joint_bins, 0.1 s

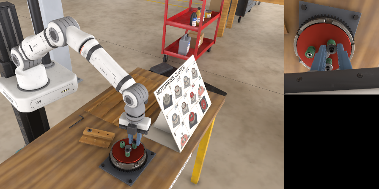R joints -7 53 65 0 62 -110, 740 83 105, -1 0 -100, 90 44 -1, 20. Torso joints 491. Base. Camera 1215 -395 803, -56 60 -57, 72 69 3

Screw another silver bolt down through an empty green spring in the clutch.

128 129 127 127 130 175 1 128 128 128 128
